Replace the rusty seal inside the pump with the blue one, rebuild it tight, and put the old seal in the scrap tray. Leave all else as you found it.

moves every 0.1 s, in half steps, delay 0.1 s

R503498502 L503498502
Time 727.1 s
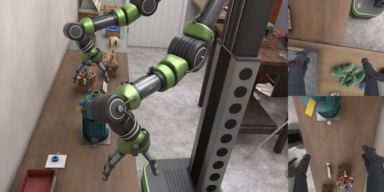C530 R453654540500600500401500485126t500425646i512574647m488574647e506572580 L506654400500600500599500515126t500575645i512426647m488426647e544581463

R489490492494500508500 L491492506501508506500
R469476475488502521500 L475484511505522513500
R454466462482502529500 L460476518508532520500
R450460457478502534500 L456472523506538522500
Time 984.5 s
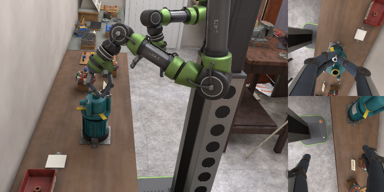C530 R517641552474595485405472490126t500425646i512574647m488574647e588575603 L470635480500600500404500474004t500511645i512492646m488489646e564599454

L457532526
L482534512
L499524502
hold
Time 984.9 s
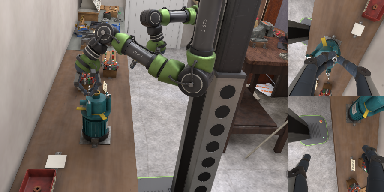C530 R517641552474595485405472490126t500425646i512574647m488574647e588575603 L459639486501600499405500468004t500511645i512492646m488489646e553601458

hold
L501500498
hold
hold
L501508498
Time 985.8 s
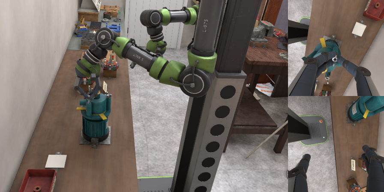C530 R517641552474595485405472490126t500425646i512574647m488574647e588575603 L460643486500600500405500469004t500511645i512492646m488489646e554601457

L501510498
L500508500
L500508500t500491497
hold
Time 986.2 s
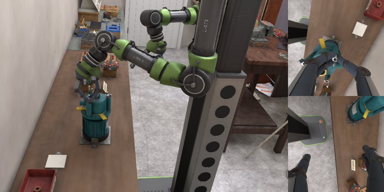C530 R517641552474595485405472490126t500425646i512574647m488574647e588575603 L460646486500600500405500469004t500511645i512492646m488489646e555601457

hold
hold
L501504498
L501508498
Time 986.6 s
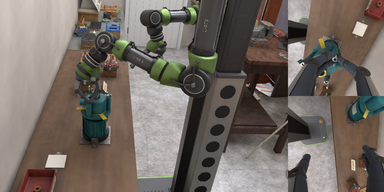C530 R517641552474595485405472490126t500425646i512574647m488574647e588575603 L460646486500600500405500469004t500511645i512492646m488489646e555601457

hold
L500504500
hold
hold
Lt500493497i500505498m500507497
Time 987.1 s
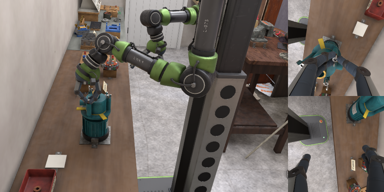C530 R517641552474595485405472490126t500425646i512574647m488574647e588575603 L460647486500600500405500469004t500511645i512492646m488489646e555601457

Lt500498499i500502499m500502499
Lt500501500i500499500m500499500
L500500500t500502500i500498500m500498500
Lt500503500i500497500m500497500
Lt500504500i500495500m500496500
Lt500512500i500486500m500488500
Lt500519500i500479500m500481500
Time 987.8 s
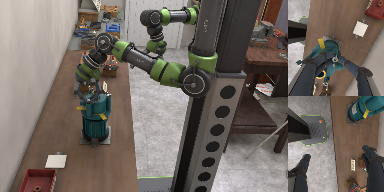C530 R517641552474595485405472490126t500425646i512574647m488574647e588575603 L459647486500600500405500469013t500516646i512487646m488485646e555601457

Lt500521500i500477501m500479501
Li500484500
hold
hold
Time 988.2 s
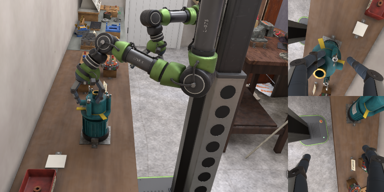C530 R517641552474595485405472490126t500425646i512574647m488574647e588575603 L459647486500600500405500469057t500538646i512464647m488464647e555601457

hold
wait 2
L501494498
L501488498
L501482498
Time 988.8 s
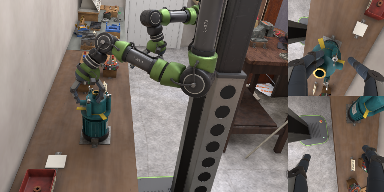C530 R517641552474595485405472490126t500425646i512574647m488574647e588575603 L459647486500600500405500469060t500539646i512462646m488462647e555601457

L502474501
L502462501
L504452505501500498500
L516454519504500491500
